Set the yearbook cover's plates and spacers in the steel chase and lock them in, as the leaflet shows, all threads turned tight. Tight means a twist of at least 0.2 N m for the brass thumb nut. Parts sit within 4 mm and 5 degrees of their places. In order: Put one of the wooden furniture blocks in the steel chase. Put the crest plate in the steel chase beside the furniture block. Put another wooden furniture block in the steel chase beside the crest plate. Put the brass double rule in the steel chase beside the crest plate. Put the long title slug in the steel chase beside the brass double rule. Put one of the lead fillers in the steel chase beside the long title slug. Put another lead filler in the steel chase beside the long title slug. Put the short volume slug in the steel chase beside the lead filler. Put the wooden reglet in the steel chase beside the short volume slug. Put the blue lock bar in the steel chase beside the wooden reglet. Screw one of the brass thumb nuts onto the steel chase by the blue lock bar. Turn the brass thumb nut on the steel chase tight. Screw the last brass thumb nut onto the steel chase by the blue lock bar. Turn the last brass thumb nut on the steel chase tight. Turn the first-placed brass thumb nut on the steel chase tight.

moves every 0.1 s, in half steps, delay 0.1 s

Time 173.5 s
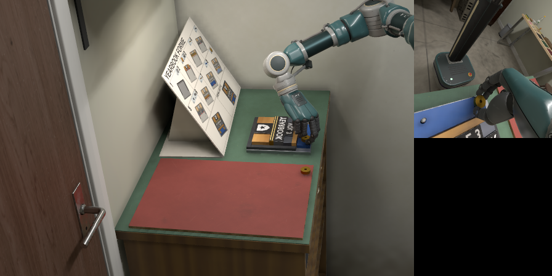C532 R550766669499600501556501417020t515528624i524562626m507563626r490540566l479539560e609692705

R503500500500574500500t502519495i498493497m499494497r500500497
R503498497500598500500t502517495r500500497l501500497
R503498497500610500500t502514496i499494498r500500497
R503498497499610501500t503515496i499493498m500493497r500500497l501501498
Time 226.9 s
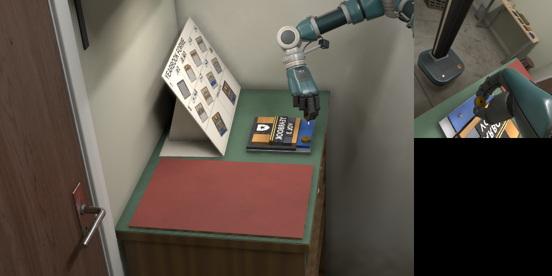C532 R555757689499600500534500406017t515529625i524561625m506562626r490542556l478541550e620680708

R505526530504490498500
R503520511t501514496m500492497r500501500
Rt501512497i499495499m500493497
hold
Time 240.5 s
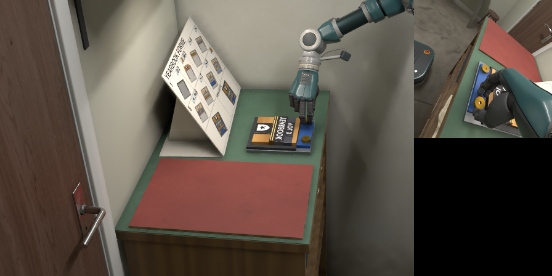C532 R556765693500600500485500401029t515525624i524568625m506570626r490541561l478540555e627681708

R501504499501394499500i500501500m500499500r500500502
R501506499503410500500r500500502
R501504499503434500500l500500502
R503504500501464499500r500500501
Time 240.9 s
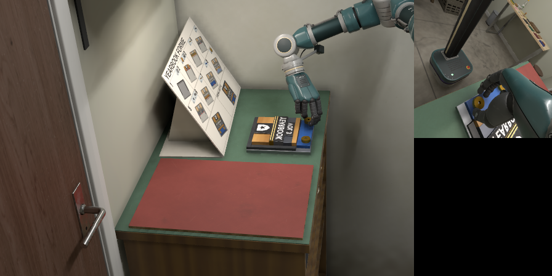C532 R555765693499600500552500415029t515524624i524569625m506569625r490541564l479539558e615688706

Rr500499501
R501500499
R501498499501500501500
hold
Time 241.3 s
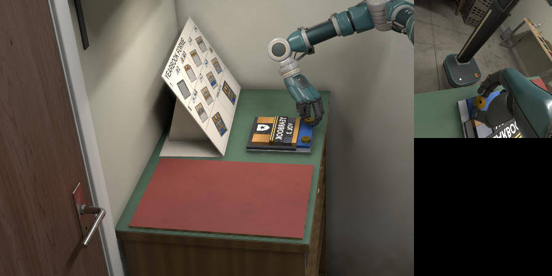C532 R555766693500600500561500421029t515525624i524569625m506569625r490540566l479539559e613689706

Rt500502500i500498500m500497500
R503500497t500504500i500496500m500495500
R503500497500502500500t500504500i500496500m500495500
R503500497500504500500t500504500i500496500m500495500
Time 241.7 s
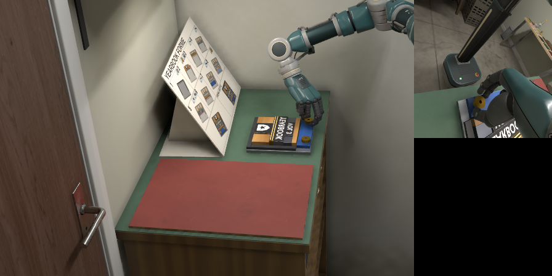C532 R555766693499600500561500421024t515527624i524566625m506565625r490540566l479539559e614689706

R503498497500508500500t500499500i500496500m500495500
R503498497501520499500i500496500m500495500
R503500497501540499500i500495500m500499500
R501500499500568500500i500495500
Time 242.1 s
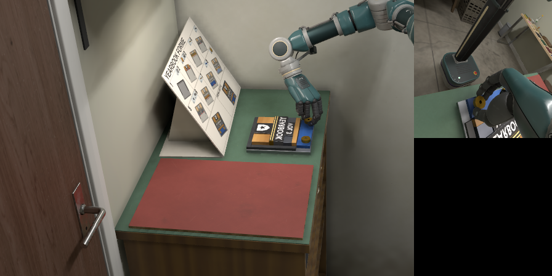C532 R555766693500600500551500414021t515525624i524562625m506561626r490540566l479539559e616688707

R501498499499592501500t500506499i500499500m500497499
R501498499499602501500t501513497i499498498m500493497r500500498l500501498
R501498499500604500500t501517496i498494497m500490496r500500497l501500497
R501498499500606500500t502517495i499493497m499489495r500500497l501500497
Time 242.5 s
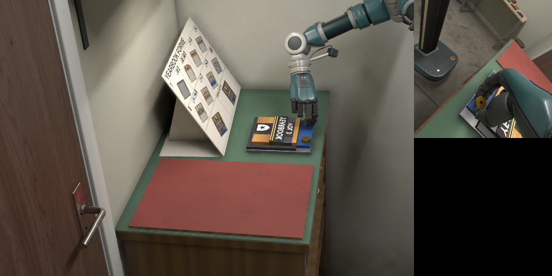C532 R556766693500600500488500401018t515528624i524560625m506562626r490540565l479539558e629680708

R501498499501604501500i499493498r500500497l501501498e566454496
R501498499501598501500r500500497l500500498
R503498500500592500500r500500497l500500498
R504498498500578500500t501515496r500500497l500500498
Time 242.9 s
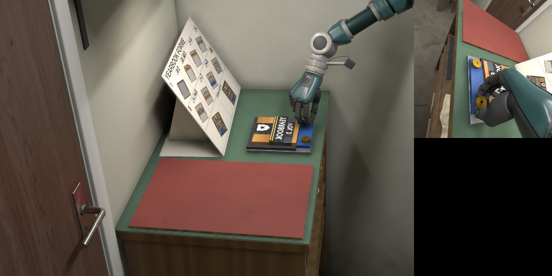C532 R555766693501600500424501435016t515529624i524560625m506561626r490540561l479539555e641671707

R504498498501562501500e514472494
R504498498501546501500m500488495r500501498l500501498
R504498498500526500500
hold
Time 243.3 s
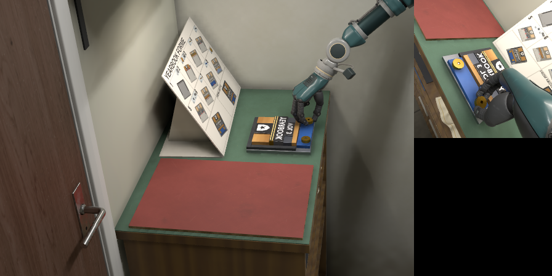C532 R555766693501600500404500471016t515529624i524560625m506562626r490541558l479540552e642665706

Rr500501499l500501499
hold
Rt500510497i499495498m500491496
Rt500503499i500498499m500497499
Rt500499500i500501500m500501500r500499501l500499501
Rt500499500i500501500m500501500
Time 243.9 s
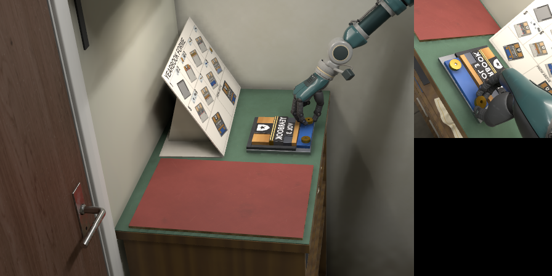C532 R555766693501600499404500473019t515528624i524561625m506563626r490541557l478541552e642665706

Rt500498500i500501500m500501500
Rt500497500i500501500m500502500
Rt500496500i499505499m500506499r500500501l501500501
Rt500498501i499506500r500499503
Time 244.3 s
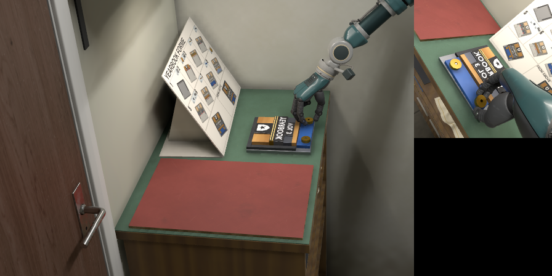C532 R556766693501600500404501473025t515526624i524565625m506566626r491540558l478540552e642665706

Rt500499500m500505499r500500505l501499505
Ri500502500m500504500
Rr500500502
Ri500499500m500504501r500500502l500500502
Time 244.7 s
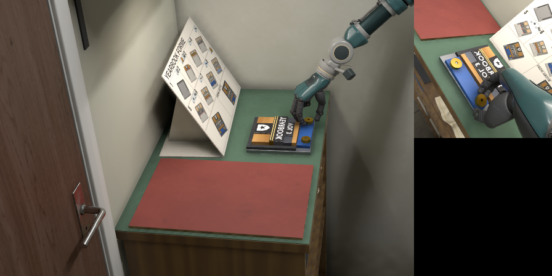C532 R556766693501600500404501473029t515525624i523569625m506568624r491540564l479539558e642665706

Rl500500502
Rr499500502
Rm500504502r499500502l500500501
hold
Rm500505502r500500501e507512501
Re513520501
R498500496m500505502e510522501
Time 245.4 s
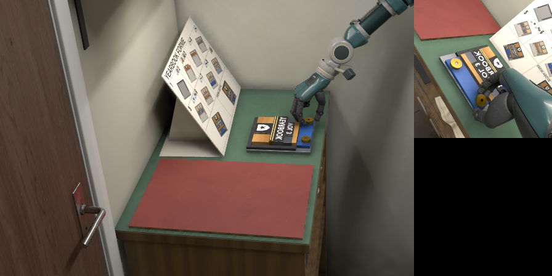C532 R556766693501600500404501473028t515525624i523568625m506568625r490540566l479539559e643667706

Re513522501
Re516522501
R498502496499500501500m500505502e514526500
Re511522500
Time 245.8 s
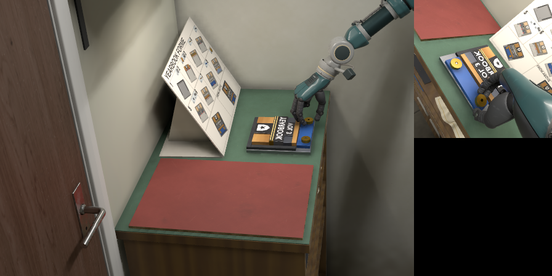C532 R556766693501600500404501473028t515525624i523568625m506568625r490540566l479539559e647671706

R500502494m500506502e511522500
Re511522500
Re511524500
Rm500506501e511528500
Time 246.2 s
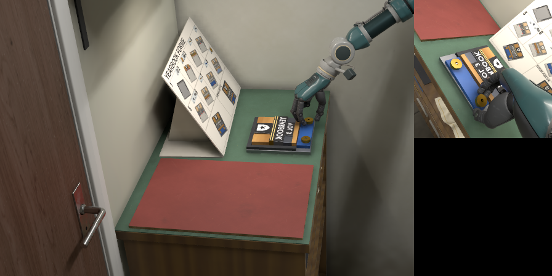C532 R556766693500600500404500473028t515525624i523568625m506568625r490540566l479539559e650675705

R500504494e510526501
hold
R500504494499500499500m501507502
hold
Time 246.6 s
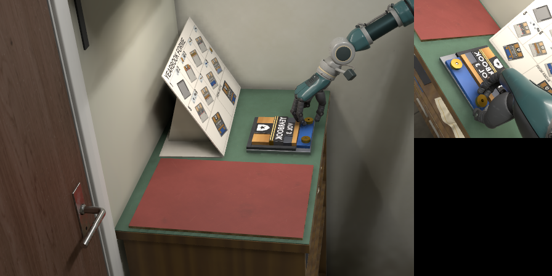C532 R556766693500600500404500473028t515525624i523568625m506568625r490540566l479539559e651678705

hold
R500504494m501507502
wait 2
R498498496501486499500
R497494497501470499500
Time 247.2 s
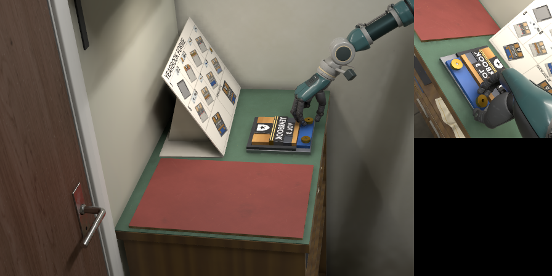C532 R556766693500600500404500472029t515525624i523568625m507569625r490540566l479539559e651679705

R496494499501452499500m500506502
R497494497500436500500
R496492496499426501500
R497494497500412503500m500503501
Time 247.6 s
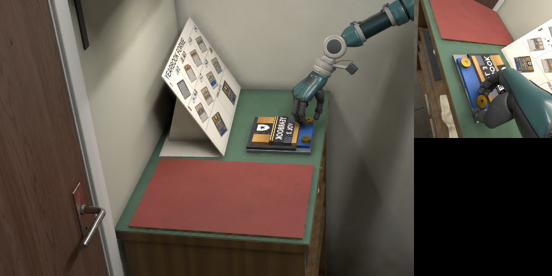C532 R556765693501600501422501438031t515525624i523568625m507573627r490540566l479539559e645681706

R500496497500398503500m500499500
R500498497500392500500m500495498
R500498497500390500500m500495498
R500502497500390500500
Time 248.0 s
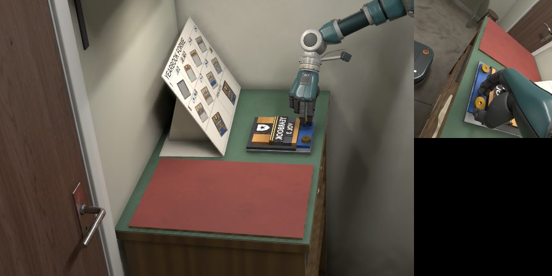C532 R555764693499600501484501401030t515525624i523568625m507571626r490540566l479539559e627681708

R503504497500394500500
R503504497501412499500e422498490
R504504498501434499500
R503502500501462499500t500501501
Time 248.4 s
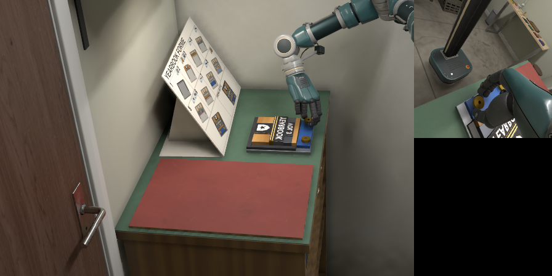C532 R555765693499600500552501414030t515524624i523568625m507570625r490540566l479539559e611681706

hold
hold
hold
R501500496t500504500i500498500m500497500
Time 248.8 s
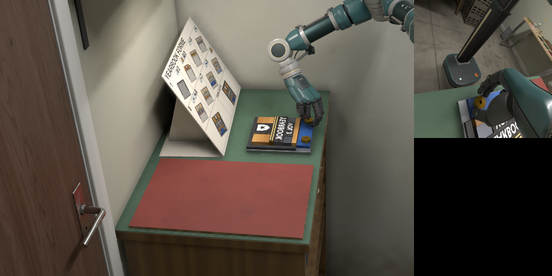C532 R555766694500600500561501420029t515525625i523568625m507570625r490540566l479539559e610681706

R501500496500502500500t500507499i500495500m500495500
R503500497500504500500t500502499m500495500
R503498497500508500500i500495500m500495500
R504498496500522500500i500495500m500495500
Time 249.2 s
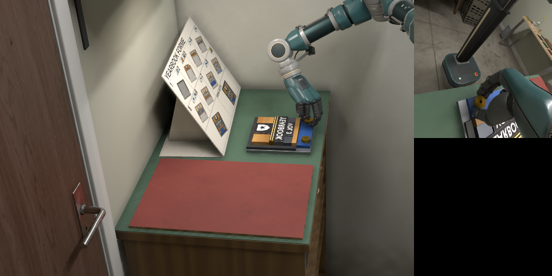C532 R555766693500600500558500419022t515526624i523563625m507564625r490540566l479539559e610681706

R503498497500540500500t500501500i500495500m500495500
R504498498500568500500t500501500i500495500m500495500
R503500497500594500500t501502500i500499500m499499500
R504500498500606500500t502510498i500497498m499497498r500500499l500500499
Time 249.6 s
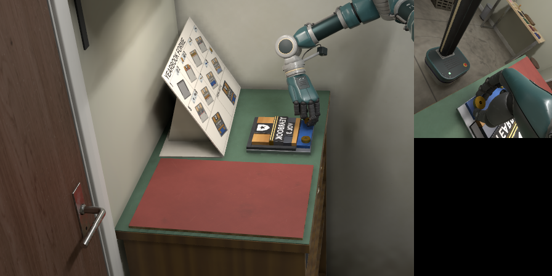C532 R555766693500600501515501401020t514524625i524559626m507560626r490540566l479539559e620681708

R501498499500606500500t502516496i499495498m499493496r500500497l500500497
R501498499500606500500t502519494i499493497m500490495l501500497
R501498499500606500500t502517495r500500497
R503498497500598500500m499488495r500500497l501501498
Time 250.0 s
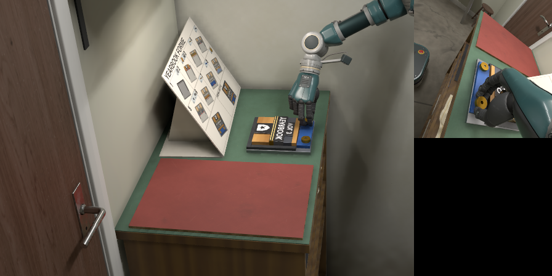C532 R555766693501600500441501419017t514528624i524558625m507562626r490540563l479539557e639679707

R504498498501588501500i498493498l501500498
R504498498501576501500t503516496r500500497l500500498e548494493
R504498498501562501500
R503498500500550500500m500489496r500501497l500500498
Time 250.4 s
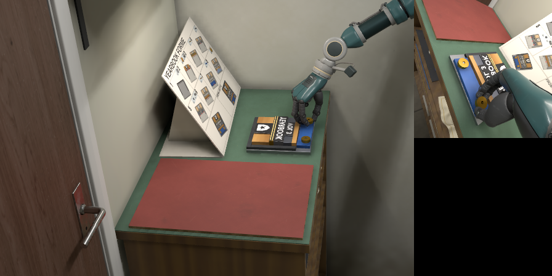C532 R555766692500600500407500463016t513528624i523558625m506562626r490540560l479540554e649677706

R503500500501546499500
R504500498501546499500
R504500498500548497500m499489495r500501498l500501499
R504500498500552497500
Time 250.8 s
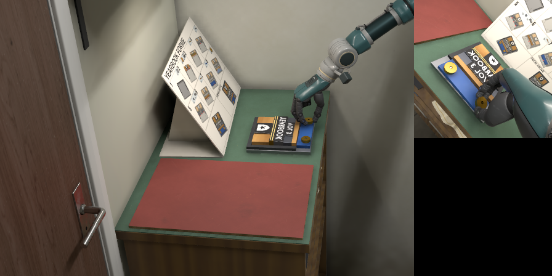C532 R555766692501600499400501496016t513529624i523558625m506562626r490541557l479540552e650675705

R506502500501554499500
R507502498501554499500r499502499l500501499
R506502497500564497500
R506500497500582497500
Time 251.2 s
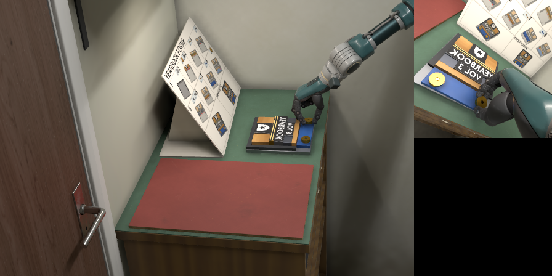C532 R554766693500600499407501537016t514530624i523559625m506563626r490543556l478541551e649679706

R506500497501596496500i499491497m500486494
R506500497503604497500m500484493
R504500496501606499500
R505500494500606497500
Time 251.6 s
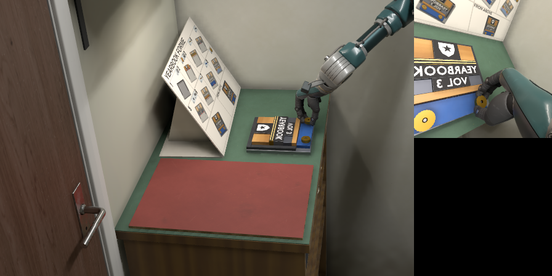C532 R554766693499600499456501590016t515530624i525559625m507563626r490543556l478542551e633681708

R505500494500608497500t501514496m499486494
R505500494501608496500
R504500493500598494500e415502489
R504498493498578496500e442498489
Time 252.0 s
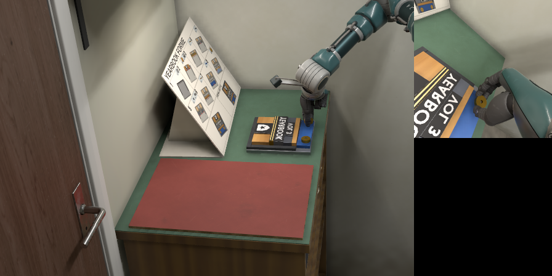C532 R554766694499600500530501595016t516530624i525559625m507563626r490543556l478542551e613682707

R504498493500554497500
R504500493500526497500
hold
R503498491t498514496m498486494
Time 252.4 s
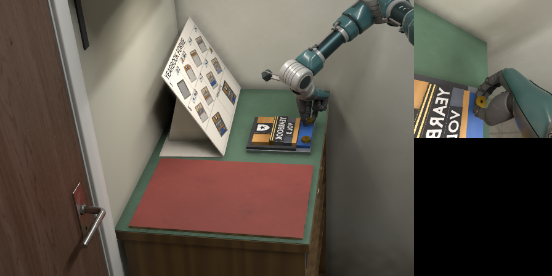C532 R555766694500600500553500585016t517529624i525559625m507562626r490543556l478542551e608682706

hold
R503498491500494500500t499508498i498495499m500492497
R503494491499480501500t500501500i500499500m501500500
R503492491497456500500t500499500i500501500m501501500
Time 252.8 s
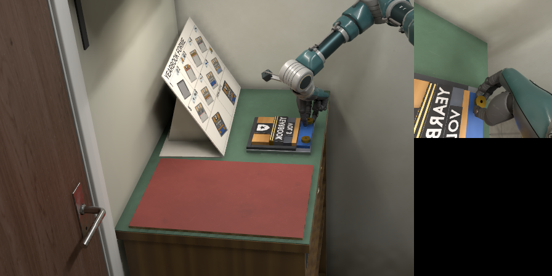C532 R555765694500600500548500588018t517529624i525561626m507563626r490543556l478542551e609682706

R501490493500424500500t500498500i500500499m500501499
R501492496500400500500t500497500i499500499m500501499
R501494496500390500500t500497500i499500499m500502499
R501496496500388503500t499496500i499505499m500505500r500499502l500499501
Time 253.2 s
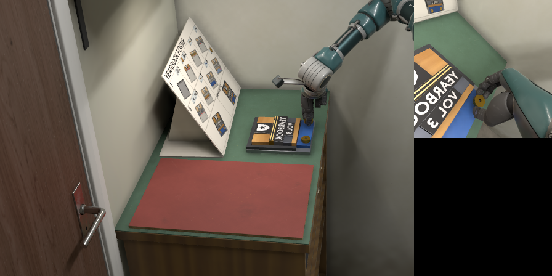C532 R555764693501600499485501599024t517526624i525565626m507566626r490543556l478542551e624681708

R501498496500390503500t499498500i499505499m500505499r500498506l501498505e616494496
R503498497501392501500i499504499r500499505l500499504
R503496497500394503500t499500500i499501500m499500500l500499503e597492484
R501496499500402503500r500500502l500500502
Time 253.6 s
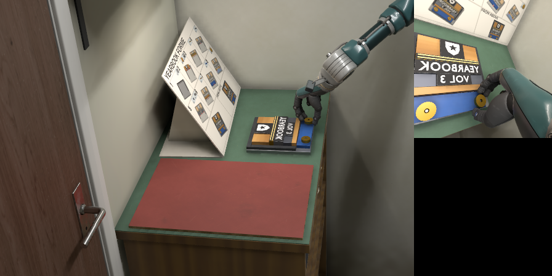C532 R555765692502600499419502559031t516524624i524570625m507571625r490541561l478540555e645680706

R501498499500416503500i500499500m500498500
R500498500500428503500i500499500r500500502l501500502
R500498500500434503500r500500502e496460499
R500496500500444503500r500500502l501500502
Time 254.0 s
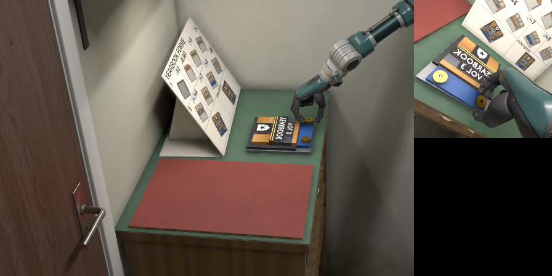C532 R556765692502600499400502507030t515524624i524569625m507569625r490541564l478539558e650674705

R499498499501454501500r500500502e476466502
R499498499501458501500
R501500499501458501500r500499501
R500498497500460503500
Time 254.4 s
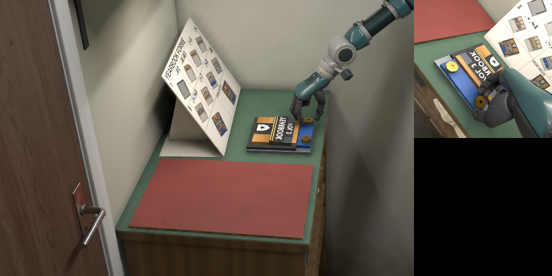C532 R555765693501600500403501475029t515524624i524569625m507569625r490541566l479540559e647670706

R501500496500452500500
R503500494499440499500
R500498494499432501500
R498498496499422501500
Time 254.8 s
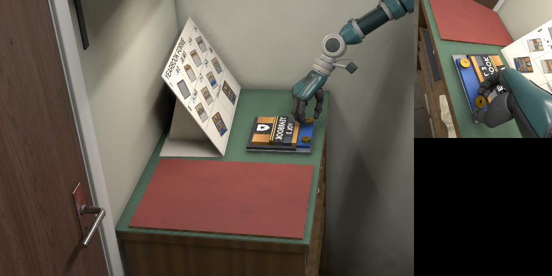C532 R556765693501600500421501438029t515524624i524569625m507569625r490540566l479540559e644675707

R500498497500408500500
R500498497501396501500
R501498499501392501500
R501500499500392500500
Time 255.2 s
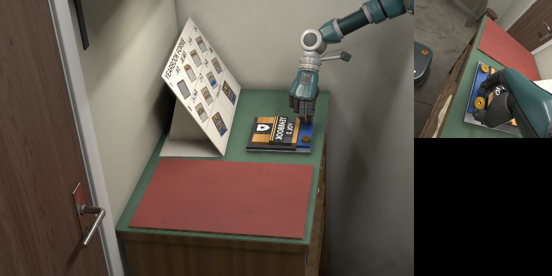C532 R555765693499600501483500402029t515524624i524569625m507569625r490540566l479540559e630681708

R503504497501392499500e412526494
R503506497501400499500
R503506500501418499500
R503506500503444500500
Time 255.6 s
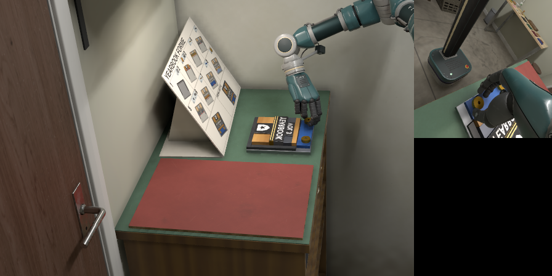C532 R555765693499600499551500414029t515524624i524569625m507569625r490540566l479540559e614685707

R504504498503474500500
hold
hold
hold
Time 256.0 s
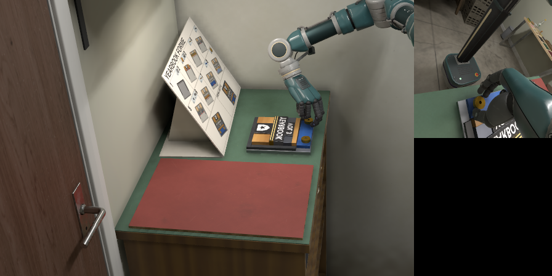C532 R555766693499600500561500421029t515524624i524569625m507569625r490540566l479540559e613686706

Rt500505500i500496500m500495500
R500500497500502500500
R501500496500504500500t499500500i500496500m500495500
R503500497500508500500t500499500i500496500m500495500
R504500498500522500500i500496500m500495500
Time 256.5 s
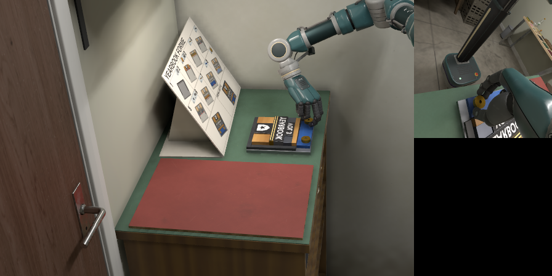C532 R555766693500600500559500419024t515525625i524564625m507563625r490540566l479540559e613686706

R503500497500542500500i500495500m500495500
R503498497500572500500i500495500m500499500
R503498500500596500500i500495500
R503498500500608500500t500507499i500499500m499497499
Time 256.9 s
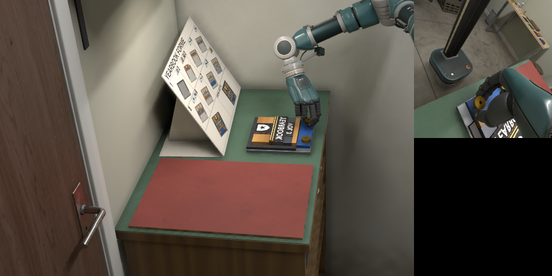C532 R555766693500600500523500403021t515524625i524559626m507561626r490540566l479540559e622683708

R501498499500610500500t501513497i499497498m499493497r500500498l500500499
R500498500500610500500t502518495i498494497m499490496r500500497l500500497
R501500499500608500500t502518495i498492497m500489495e576470495
R503498497500594500500r500500497l501501498
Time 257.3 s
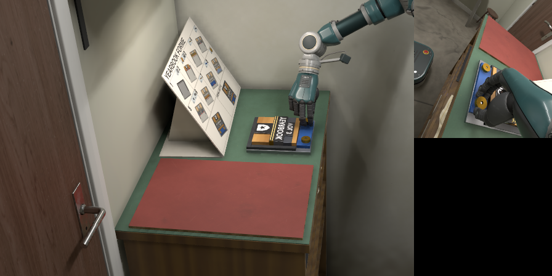C532 R555767692501600500446501416017t515527624i524559625m506561626r490540563l478540557e638676708

R504498498501578501500r500500497l501501498
R504500498501568501500m499488495l501501498
R504498498500556500500r500501497l500500498
R504498498500544500500
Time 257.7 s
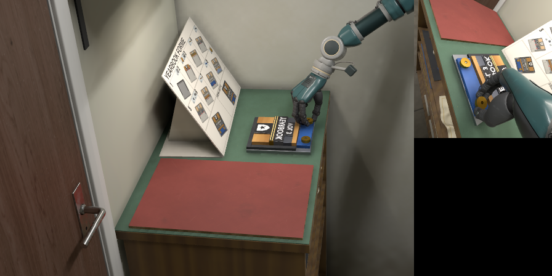C532 R555767692500600500409500458017t513528624i523558625m506561626r490540560l479541554e644671706

R503500500501536499500t504516495m500489495r500501497l500500498
R503500500501534499500
R504500498501534499500
R504500498500534497500t505516495i499493497r500501498l500501499
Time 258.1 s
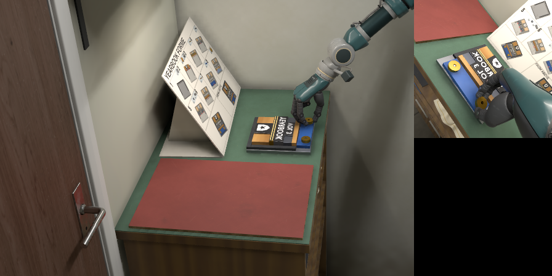C532 R555767692500600499401500484017t513528624i523558625m507562626r490541557l478541552e644667706

R506502500500538497500
R507502501501548499500
R506502503503556497500t502513497i499495498m498487495r500501500l500500499
R504502504503560497500
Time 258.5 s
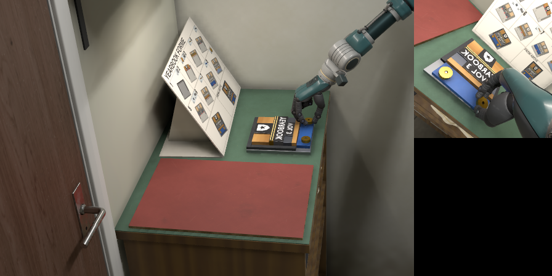C532 R555766692500600498401500514014t515531623i524557624m508564626r490542556l478542551e646671706

R506502503503570497500
R506504503500590497500
R504502501500606497500t500510497i498494498m499484493
R507502501501612496500
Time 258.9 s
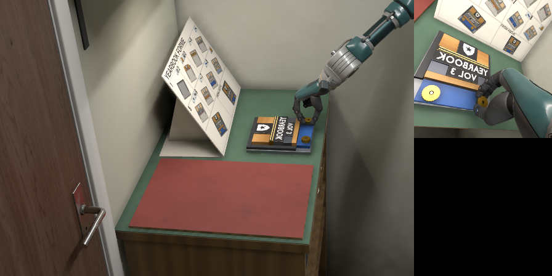C532 R554766692500600498424501565014t517532623i524557624m506564627r490543556l478542551e639677707

R508502500501612496500
R508502497501612496500t497510497m499483493e402536499
R510502495501612496500e404530492
R511502494500612494500
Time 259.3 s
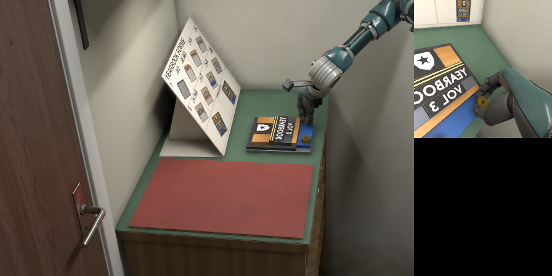C532 R554766693499600498496502600014t518531624i524558625m506563627r490543556l478542551e620684707

R511502491500602494500t496511497m499486494
R510502490498582496500t495511497m499484493
R508502488498554496500
R508502488500526497500
